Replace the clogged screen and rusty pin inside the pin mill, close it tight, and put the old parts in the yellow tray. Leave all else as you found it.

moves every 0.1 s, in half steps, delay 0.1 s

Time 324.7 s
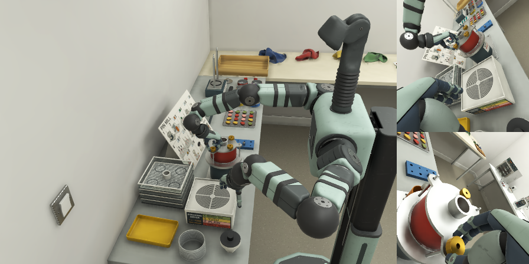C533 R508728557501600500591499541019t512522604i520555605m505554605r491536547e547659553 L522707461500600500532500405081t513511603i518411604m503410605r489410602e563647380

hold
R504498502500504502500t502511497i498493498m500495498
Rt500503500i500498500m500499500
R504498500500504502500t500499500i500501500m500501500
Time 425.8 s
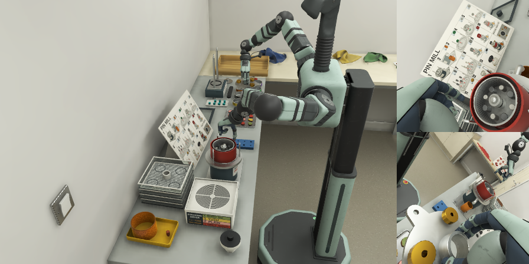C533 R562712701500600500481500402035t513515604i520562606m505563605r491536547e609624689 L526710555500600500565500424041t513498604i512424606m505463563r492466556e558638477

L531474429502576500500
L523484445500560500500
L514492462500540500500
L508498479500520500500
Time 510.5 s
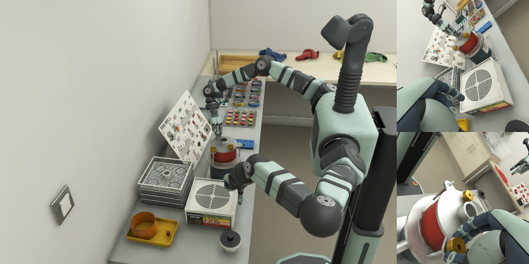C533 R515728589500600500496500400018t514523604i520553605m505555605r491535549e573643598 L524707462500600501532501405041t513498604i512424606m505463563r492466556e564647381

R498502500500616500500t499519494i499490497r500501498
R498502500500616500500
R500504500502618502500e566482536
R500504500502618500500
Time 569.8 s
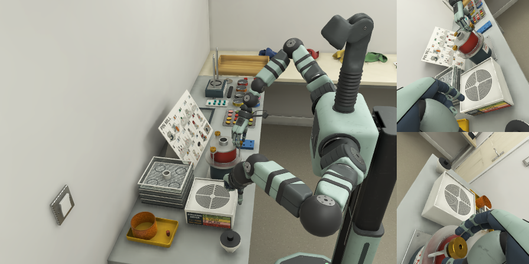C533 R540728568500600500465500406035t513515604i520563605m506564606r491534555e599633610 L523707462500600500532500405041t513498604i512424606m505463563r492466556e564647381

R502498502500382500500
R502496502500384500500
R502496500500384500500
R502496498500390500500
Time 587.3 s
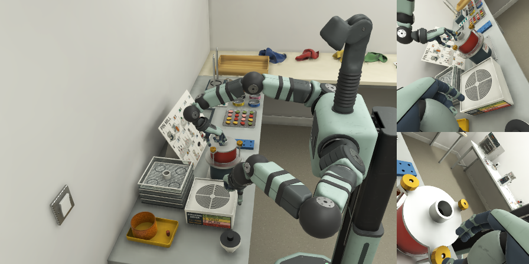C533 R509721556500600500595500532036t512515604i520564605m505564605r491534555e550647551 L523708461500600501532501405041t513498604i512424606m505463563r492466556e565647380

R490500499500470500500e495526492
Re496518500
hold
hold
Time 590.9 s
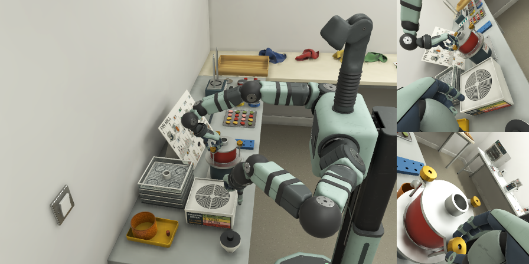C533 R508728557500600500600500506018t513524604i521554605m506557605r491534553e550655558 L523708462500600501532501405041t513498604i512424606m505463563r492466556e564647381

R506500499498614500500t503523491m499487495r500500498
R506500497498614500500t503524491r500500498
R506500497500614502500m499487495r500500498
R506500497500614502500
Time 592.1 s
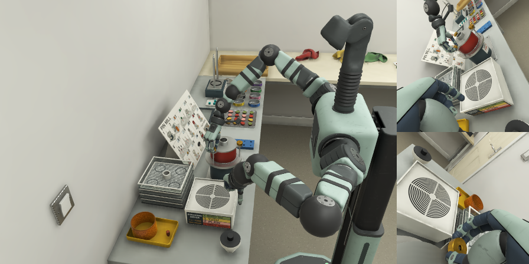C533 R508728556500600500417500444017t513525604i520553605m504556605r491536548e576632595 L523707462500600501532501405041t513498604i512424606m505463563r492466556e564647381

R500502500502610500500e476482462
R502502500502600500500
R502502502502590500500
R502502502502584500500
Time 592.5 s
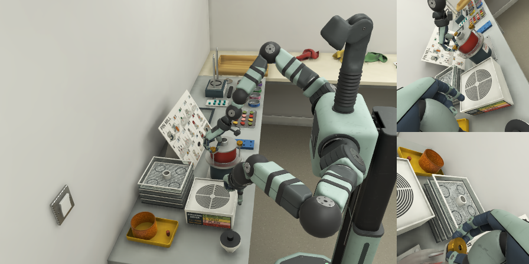C533 R508728556500600500400500505017t512525603i521553605m504556605r491536548e570628585 L523708462500600501532501405041t513498604i512424606m505463563r492466556e564647381

R502502502502584500500
R502500504500584500500
R502500504500582500500
R505500506502572500500m500484493r500500499
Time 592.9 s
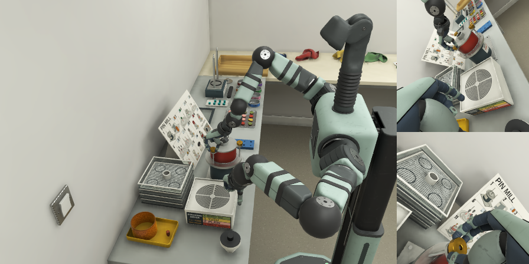C533 R507728556500600499420500559017t509525603i521552605m505558605r491536548e560629568 L523708461500600501532501405041t513498604i512424606m505463563r492466556e564647380

R504498504500474500500t509523491
hold
Rt512524491i498493497
hold
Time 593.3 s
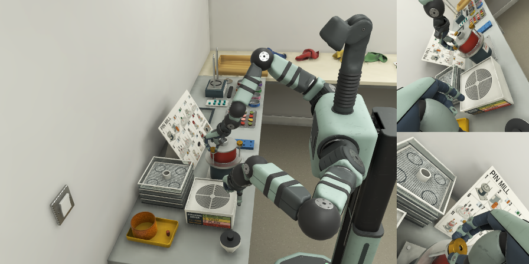C533 R507728556499600499417500556017t511525603i521552605m506557605r491536547e562628571 L524707462500600501532500405041t513498604i512424606m505463563r492466556e564647381

Rt507523490i497490496
R502498498500500500500
hold
hold
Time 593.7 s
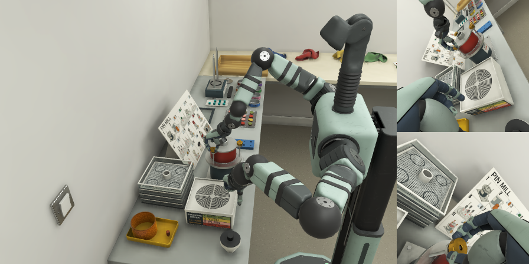C533 R507728555500600500417500555017t512525603i520552604m506557605r491536547e562628571 L523708461500600501532501405041t513498604i512424606m505463563r492466556e564647380

hold
R502498502t505516495i499493498m499489496
R504498504t501504499i500498499m500497499
R504498504500502500500t500499500i500501500m500501500
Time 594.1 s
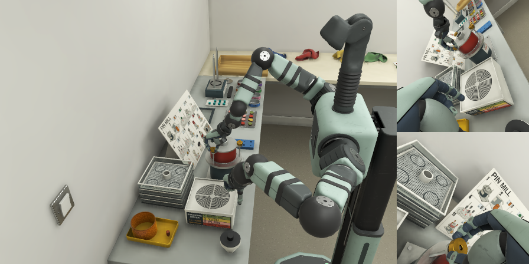C533 R507728556500600499417500555017t512525603i520552605m506558605r491536547e562628571 L523708462500600501532501405041t513498604i512424606m505463563r492466556e564647380

hold
Ri499501500
R502498504500498500500t501500500m500501500
R502484502500482500500t500497500i500503500m500503500
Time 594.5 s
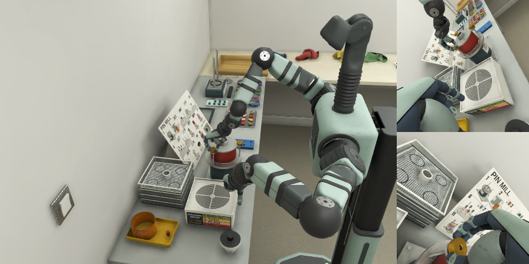C533 R508728556500600499417500556021t511523603i520554605m506560605r491536547e562628571 L523708462500600501532501405041t513498604i512424606m505463563r492466556e564647380

R504470502500462500500t501492500i500508500m500507500r500499503
R504466502498434500500t501491500i500509500m500505499r500498505e549466551
R504470504498410500500t501495501i500506501m500501500r500498506e558470563
R505478514498398500500r500499505e562494580
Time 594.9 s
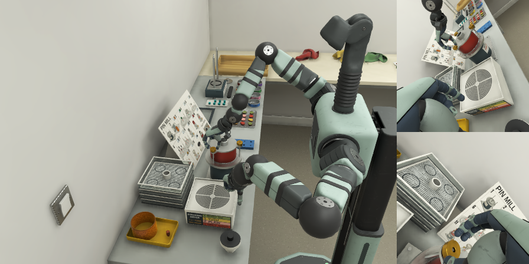C533 R508723556500600499403500524036t512515604i520562605m506565605r492534550e571621581 L523708462500600501532501405041t513498604i512424606m505463563r492466556e564647381

R509488529498398500500r500500504e555518587
R510496539498396500500t500501500m499499500e541532572
R508498537498390500500e519534546
R510500535500384502500
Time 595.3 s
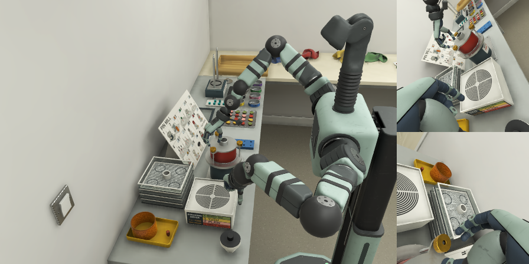C533 R509720563501600499417501444036t513515604i520564606m505564605r492534555e580626595 L524708462500600501532500405041t513498604i512424606m505463563r492466556e564647381

R510498535500384502500
R511500533500384500500
R511500533500384500500
R511500533500384500500
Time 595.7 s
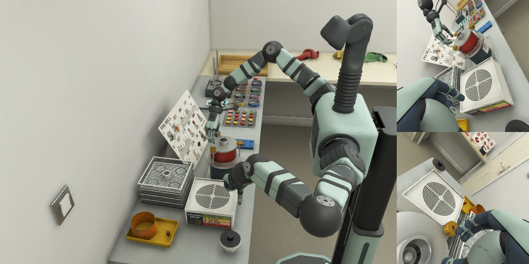C533 R510721570500600500487500401035t513515604i520564606m505563605r492534555e572634592 L523707462500600501532501405041t513498604i512424606m505463563r492466556e564647381

R511500533500386498500
R513500533500386498500
R513498535500386500500
R512498535500386500500
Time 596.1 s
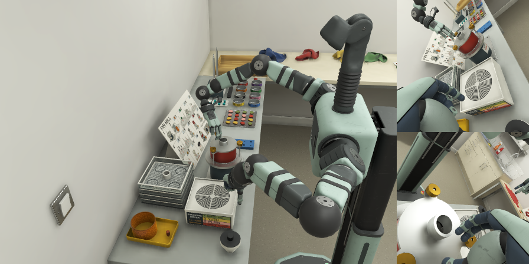C533 R512721576500600500556500417035t513515604i520564606m505563605r492534555e560646583 L523708462500600501532501405041t513498604i512424606m505463563r492466556e564647380

R511498533502386500500e462542445
R511500533502386500500e471526447
R511498533502386498500e477514448
R511500533500402498500
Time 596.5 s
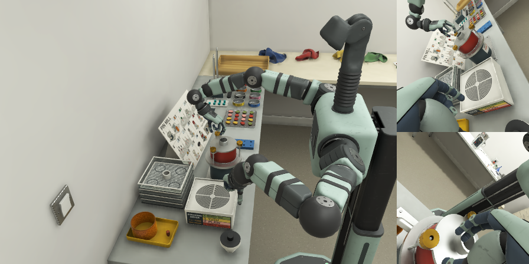C533 R513721583499600500599501486035t513515604i520564606m505563605r492534555e554651572 L523708462500600501532501405041t513498604i512424606m505463563r492466556e565647380

R511498531500428500500
R511500525500458500500
R507500513500482500500
hold
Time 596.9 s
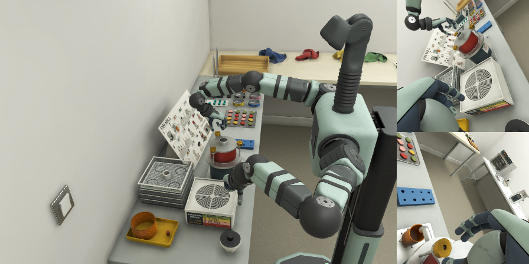C533 R515721589500600500595500531035t513515604i520564606m505563605r492534555e553652568 L523708462500600501532501405041t513498604i512424606m505463563r492466556e565647380

hold
hold
hold
R502508502
R501516506
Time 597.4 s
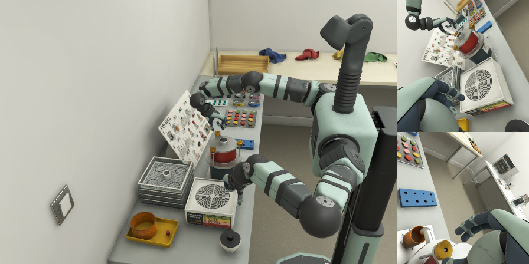C533 R514722589500600500595500532035t513515604i520564606m505563605r492534555e553652569 L523708462500600501532501405041t513498604i512424606m505463563r492466556e564647380

R501522506
R500522504
R502522502
R504518502
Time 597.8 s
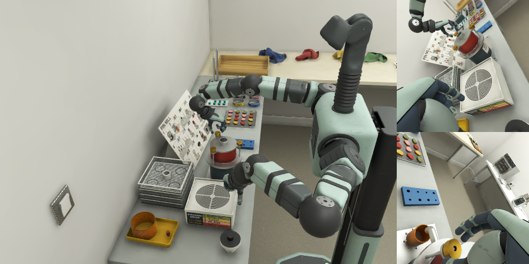C533 R514727590500600500595500532035t513515604i520564606m505563605r492534555e552657569 L523708462500600501532501405041t513498604i512424606m505463563r492466556e564647380

R504510502
hold
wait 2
Rt500503500i500495500m500496500
R506500499500502500500t500505500i500493500m500495500
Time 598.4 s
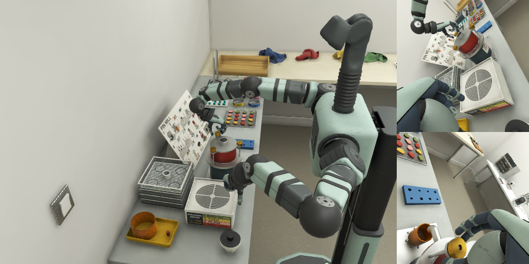C533 R514728590500600500595500532035t513516604i520563606m505563605r492534555e552658569 L523708462500600501532501405041t513498604i512424606m505463563r492466556e564647380

Ri500493499m500495500
Rt500504500i500493499m500495500
Rt500504500i500494500m500495500
R504498500500502500500t500504500m501500500
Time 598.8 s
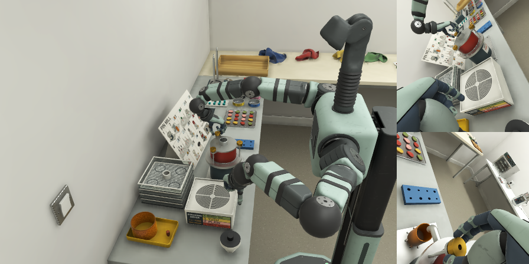C533 R514728590500600500595500531022t513521604i520554605m505557606r492534555e552658569 L523707462500600501532501405041t513498604i512424606m505463563r492466556e564647380

R502498500500504500500t500504500i500501500
R502500500500506500500t500505499i499497499m500496499
R504500500500514500500t501514496i498491497m499489496r500500498
R506498499500528500500t502521492i498486495m499485494
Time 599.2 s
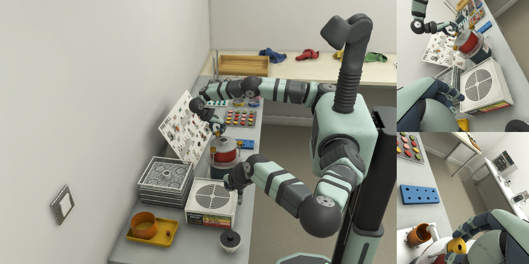C533 R514728590500600500597499525019t513524604i520553605m505557606r492534555e552658570 L523708462500600501532501405041t513498604i512424606m505463563r492466556e564647380

R506498499500562502500t503523491i498486495m499485494r500500497
R506498497500590502500t503525490i498486495
R504498498498582502500i497487495r500500498
R504498498498556500500r500500498
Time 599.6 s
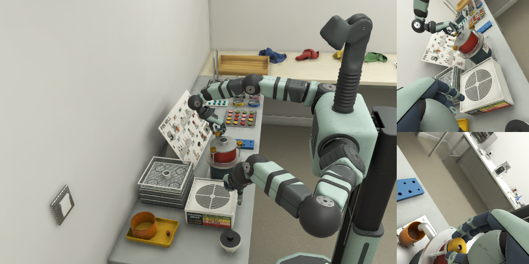C533 R514728590500600500597500475017t513525604i521552605m505556605r492534552e555657578 L523707462500600501532501405041t513498604i512424606m505463563r492466556e564647380

R504498498500540500500r500500498
R502498496500538500500
R502498496500538502500m500486494r500501498
R502498496500542502500
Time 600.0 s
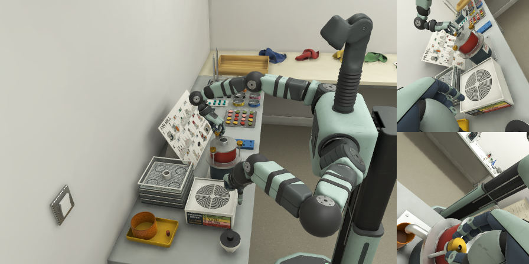C533 R515728590501600500587499451017t514525604i520552605m504556605r492534550e558657582 L523707462500600501532501405041t513498604i512424606m505463563r492466556e564647380

R502500498500568502500
R502500496500596502500t501524490i498486495r500501498
R502500496500612502500
R502500496500616500500
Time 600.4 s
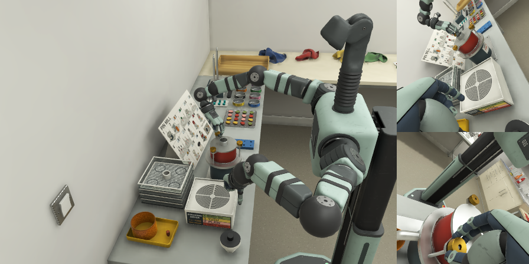C533 R515728590500600500548500412017t514524604i520552605m505556605r491535548e565649592 L524707462500600501532501405041t513498604i512424606m505463563r492466556e564647380

R500500496500616500500
R500502496500616500500
R498502498500616502500
R498502498500616502500e577470543
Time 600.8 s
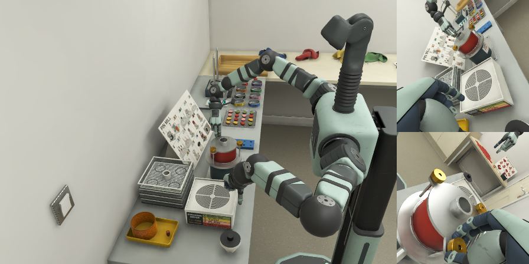C533 R515728589500600500458500409017t514524604i521551605m505555605r491536547e581639603 L524707462500600501532501405041t513498604i512424606m505463563r492466556e564647381

R498502498502616500500
R498502500502616500500t500526490i497488496m500488495r500501500
R498502500500616500500e527488509
R500502502500614500500
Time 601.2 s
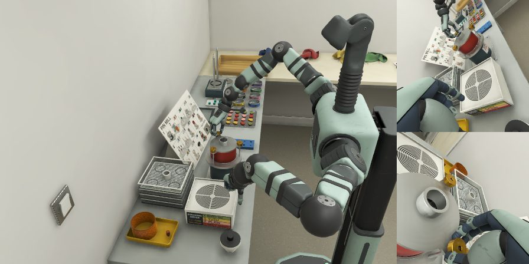C533 R514728589500600500408500461017t513523604i520551605m505555605r491536547e591634608 L524707462500600501532501405041t513498604i512424606m505463563r492466556e564647381

R500502504502602500500
R500502504502590500500
R503502506502584500500
R503502506502584500500
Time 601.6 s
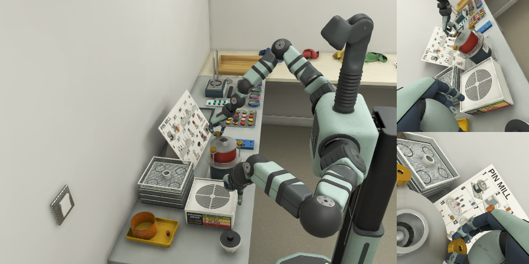C533 R514728588500600500405500530017t511524604i520551605m505556605r491537547e583630600 L523708461500600501532501405041t513498604i512424606m505463563r492466556e564647381

R503502506502584500500
R505500508500582500500e431508434
R507500507500570500500t504526489m499486494e445514447
R507500507500554500500e458516458
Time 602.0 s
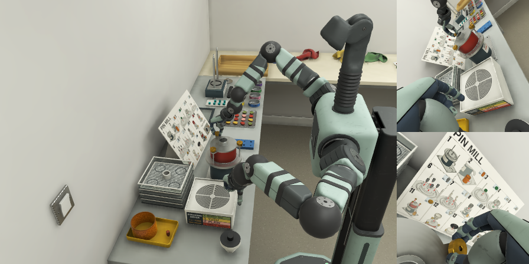C533 R513728588499600500436500577017t510524604i520551605m506556605r491537547e570630588 L523708461500600501532501405041t513498604i512424606m505463563r492466556e564647381

R509500505500532500500
R509500505
Rt506525490
hold
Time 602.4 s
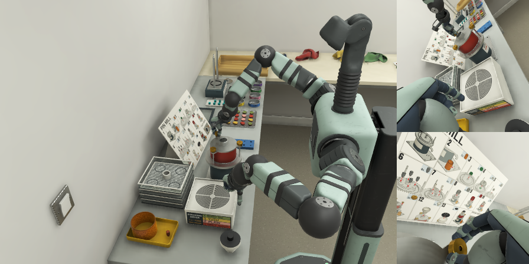C533 R513728589499600500452500588017t511524604i520551605m505556605r491537547e567631584 L523708462500600501532501405041t513498604i512424606m505463563r492466556e564647380

R504498502500500500500
hold
hold
hold
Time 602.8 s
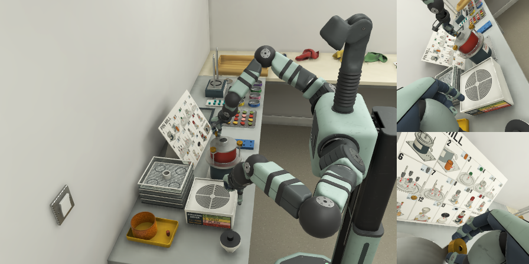C533 R513728589499600500452499588017t511524604i520551605m505556605r491537547e567631584 L523708462500600501532501405041t513498604i512424606m505463563r492466556e565647380

R504498502500500500500
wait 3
Ri498489495m499486494
R506500503t503512497i499494498m500493498
R507500505500500498500t500499500i500500501m501500500
Ri500501500m500501500
R506500503500502498500
Rt500500499i500501500m500501500
